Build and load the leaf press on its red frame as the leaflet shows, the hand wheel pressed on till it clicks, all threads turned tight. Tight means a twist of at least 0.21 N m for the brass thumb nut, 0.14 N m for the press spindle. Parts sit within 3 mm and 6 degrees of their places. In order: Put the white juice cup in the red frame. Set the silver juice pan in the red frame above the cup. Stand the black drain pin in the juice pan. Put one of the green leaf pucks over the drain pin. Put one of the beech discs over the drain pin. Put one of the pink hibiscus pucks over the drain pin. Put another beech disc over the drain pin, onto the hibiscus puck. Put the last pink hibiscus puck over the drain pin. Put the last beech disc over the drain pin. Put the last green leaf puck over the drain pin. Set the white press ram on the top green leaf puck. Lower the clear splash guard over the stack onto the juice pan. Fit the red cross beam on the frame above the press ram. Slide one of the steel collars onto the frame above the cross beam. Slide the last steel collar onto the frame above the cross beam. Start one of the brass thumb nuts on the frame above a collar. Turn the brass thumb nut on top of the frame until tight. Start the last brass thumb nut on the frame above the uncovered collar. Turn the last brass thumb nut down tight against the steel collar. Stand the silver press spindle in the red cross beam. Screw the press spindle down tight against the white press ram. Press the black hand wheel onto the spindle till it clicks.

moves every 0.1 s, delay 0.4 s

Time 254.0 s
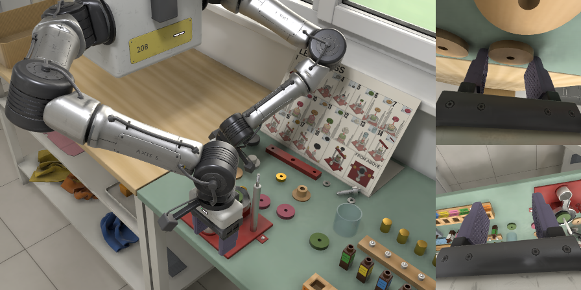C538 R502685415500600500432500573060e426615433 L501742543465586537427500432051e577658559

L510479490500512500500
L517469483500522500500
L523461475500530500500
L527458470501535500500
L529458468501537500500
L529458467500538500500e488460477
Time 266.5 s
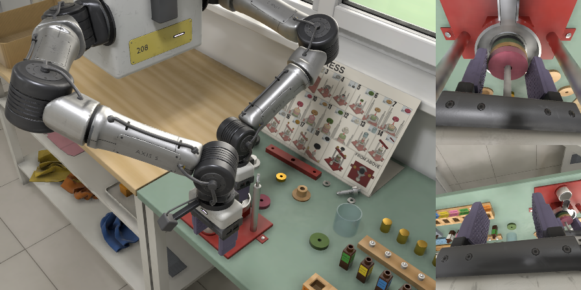C538 R502685415500600500432500573060e426616433 L514722486499600499446500584054e566640538

L505520554501481500500
L493528555501481500500
L487531550501482500500
L485533544501484500500
L487530534500487500500e500527510
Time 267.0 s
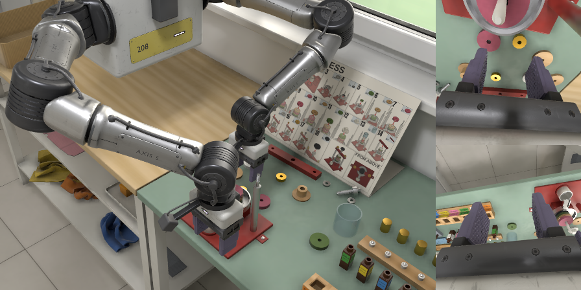C538 R502685415500600500432500573060e426615433 L523719503500600499429501570054e576634550

L491524522500492500500e499521507
L496515510500496500500
L499507504
hold
hold
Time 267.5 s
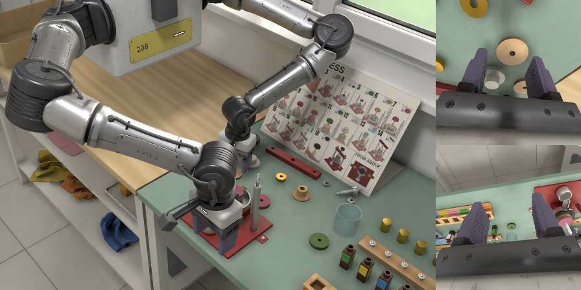C538 R502686415500600500432500573060e426615433 L517735526500600499412500547054e580649560

hold
L500500499500500500506
hold
hold
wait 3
L500502500
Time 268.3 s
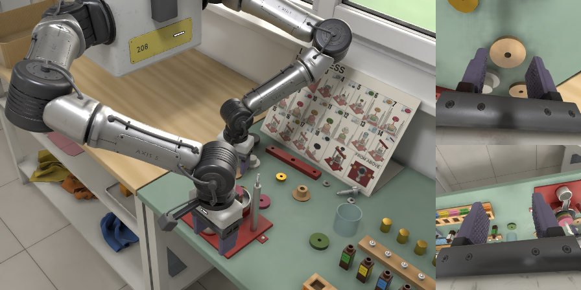C538 R502685415500600500432500573060e426615433 L516738527500600500411500545054e580652561

L500505500
L500509500
L501513500
L501513500
L500510500
L500506500
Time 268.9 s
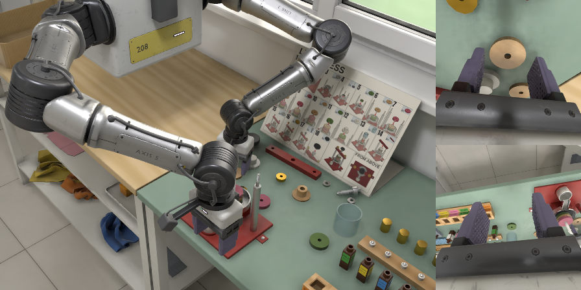C538 R502685415500600500432500573060e426615433 L516739527500600500411500545060e580653561

hold
hold
hold
L500500500500500500460
L500500500500500500460
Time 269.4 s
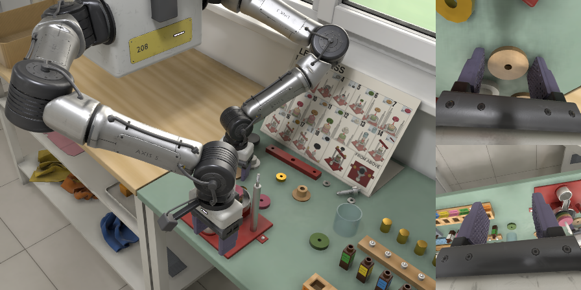C538 R502685415500600500432500573060e426615433 L516744527500600500411500545060e579657561

L500500500500500500460
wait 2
L500500500500500500460
L500500500500500500490
L500500500500500500490
L500496498500501500490
L501489496
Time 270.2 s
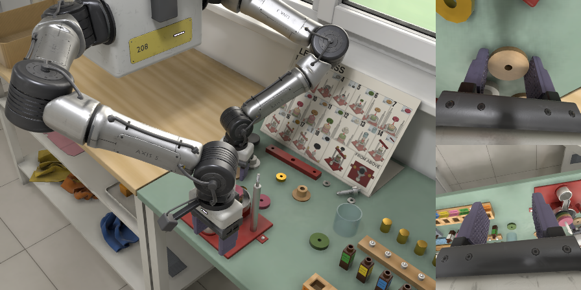C538 R502685415500600500432500573060e426615433 L516744527500600500411500545050e579657561

L504478489500504500500
L508467481500507500500e503469490
L510459473500509500500
L512455467500511500500
L512453464501513500500
L511452463501513500500
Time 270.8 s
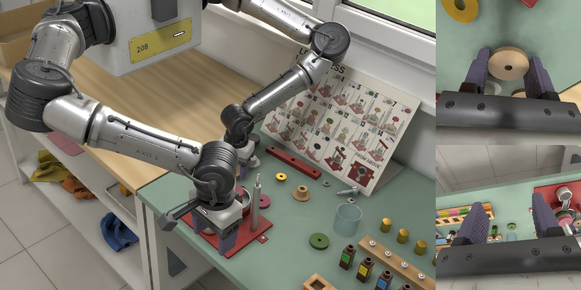C538 R502686415500600500432500573060e426615433 L517740525500600500412500548050e580653560

L506455461500514500500
L500459458499515500500
L490470458500515500500e481482474
L479486461500515500500e476493469
L477500469500512500500e477504472
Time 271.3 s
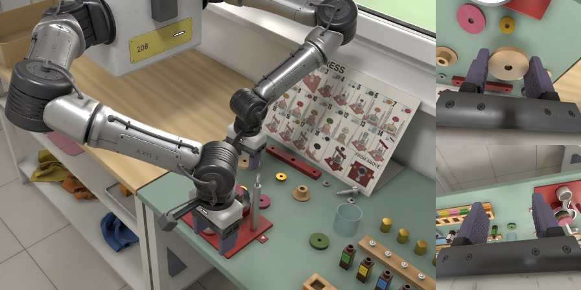C538 R502685415500600500432500573060e426615433 L523716508500600500424500565050e580633554

L483509481500507500500e484510481
L491510491499503500500e491508491
L497506497499501500500e497504497
Le499501499
hold
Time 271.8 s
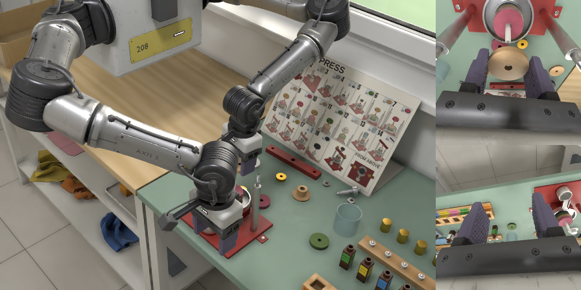C538 R502685414500600500432500573060e426615433 L516704488500600501443499582050e570626541

hold
L500502501
L500504501
L500508500
L500512500
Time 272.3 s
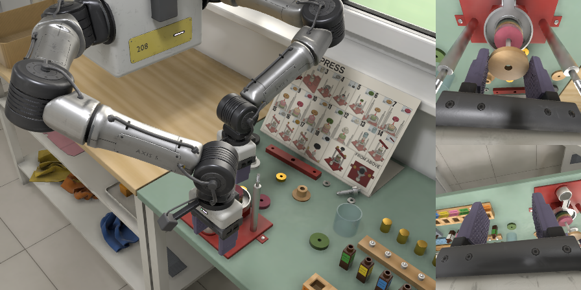C538 R502685415500600500432500573060e426615433 L514706485500600500446500584050e567628539

L500518500
L500523500
L500524500
L500521500
L500514500
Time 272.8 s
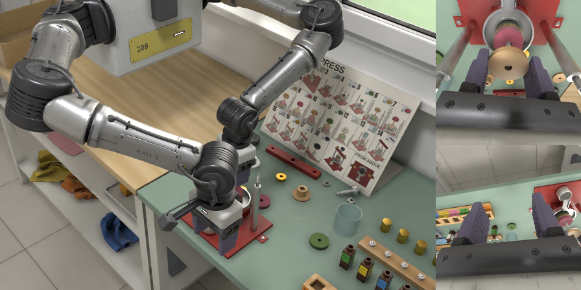C538 R502685415500600500432500573060e426615433 L514709485500600500446500584050e567630539

L500508500
hold
hold
R497496501 L500500500500500500510
R492493503 L501499500500500500506
